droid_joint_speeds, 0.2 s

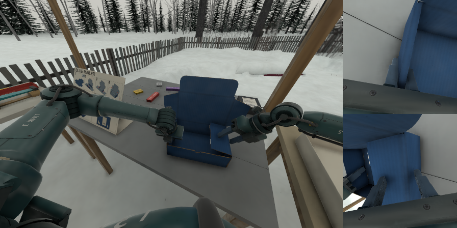R joints 91 52 -98 107 -80 52 -135, 481 -125 89, 18 51 -84, 13 -86 -50, 57. L joints 89 35 -104 113 -121 74 -95, 476 111 27, 41 0 -91, 1 -100 0, 9. Torso joints 300. Base. Head 14 37. Camera 112 21 462, 77 20 -61, 25 -97 0

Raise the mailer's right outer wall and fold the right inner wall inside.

[0.38, -0.31, -0.40, 0.20, -0.73, 0.19, 0.84, 0.48, 0.00, 0.00, 0.00, 0.00, 0.00, 0.00, 0.00, 0.96, -0.001, 0.000, 0.000, 0.00, 0.00, 0.00]
